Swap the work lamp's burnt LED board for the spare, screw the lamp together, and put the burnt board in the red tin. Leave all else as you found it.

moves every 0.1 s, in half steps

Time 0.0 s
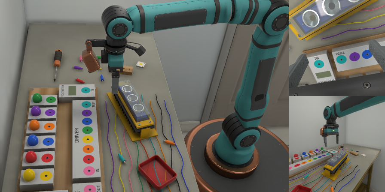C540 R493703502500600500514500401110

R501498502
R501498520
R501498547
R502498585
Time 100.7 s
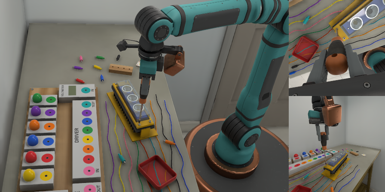C540 R519686475500600500512500599030

R500498500499638498500
R498498501499640498500
R498498501500642500500
R498498501500642500500
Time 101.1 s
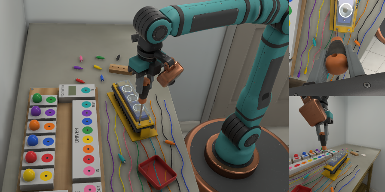C540 R518687475500600500581500559030

R501498502498642501500
R500498503498642501500
R501498504498644501500
R501498504500644500500
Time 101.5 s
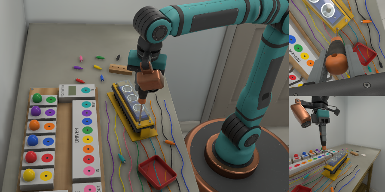C540 R518687475500600500598500479030

R501498504500642500500
R503496503500642500500
R503496503500642500500
R503496503500642500500
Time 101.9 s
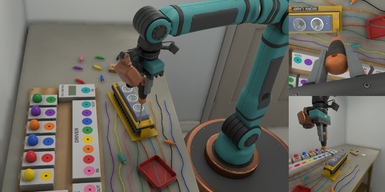C540 R518687475500600500551500414030

R501498504500642500500
R503498503501642502500
R503498503501644502500
R505498503500644500500
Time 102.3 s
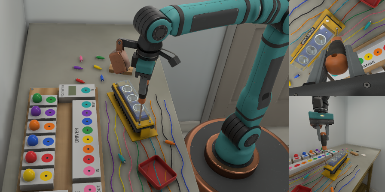C540 R518687476500600500470500405030

R505498503500642500500
R504498502500642500500
R504498502500636500500
R503504500500604500500
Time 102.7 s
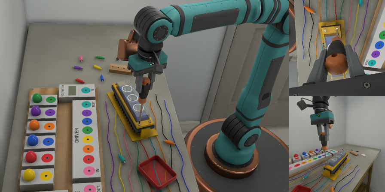C540 R518687476500600500414500448030

R503508503500556500500
R501508502500484500500
R500502503500424500500
R498500501500384500500
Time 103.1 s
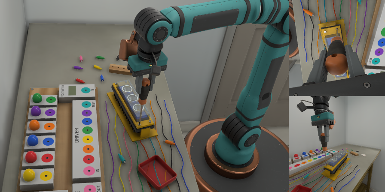C540 R518688476500600500415500448030

R498500501500368500500
R500500500500362500500
R500500500500362500500
R500500500500362500500
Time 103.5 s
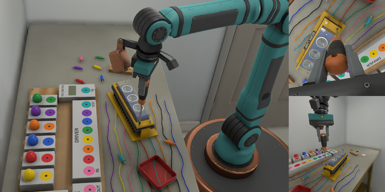C540 R518688476500600500477500403030

R500500500500362500500
R501500502500362500500
R503500500500362500500
R503500500500362500500
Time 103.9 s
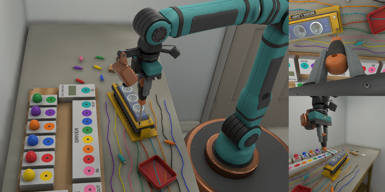C540 R518688475500600500544500410030

R503500500500362500500
R503500500500362500500
R501500502500362500500
R503500500500360500500
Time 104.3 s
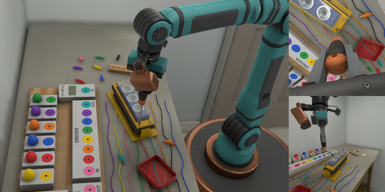C540 R518688475500600500598500479030

R501500502500360500500
R503500500500362500500
R503500500500362500500
R504500502501362502500
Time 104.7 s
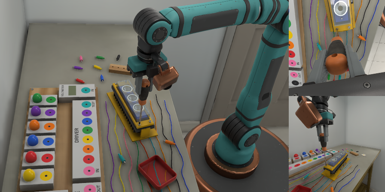C540 R518688475500600500583500555030

R504500502501362502500
R503500503500362500500
R503500503500362500500
R503500503500362500500
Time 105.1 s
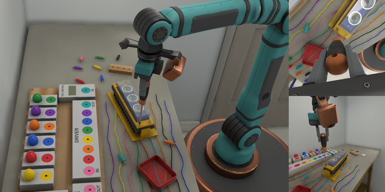C540 R518688475501600500519500598030

R503500503501368502500
R503500503501406502500
R501500502501448502500
hold
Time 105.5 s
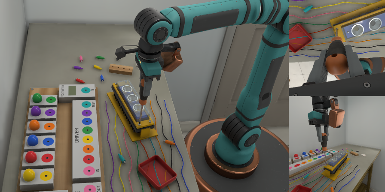C540 R519688475500600500469500595030

hold
hold
hold
R501492502500516500500
R501486502500536500500
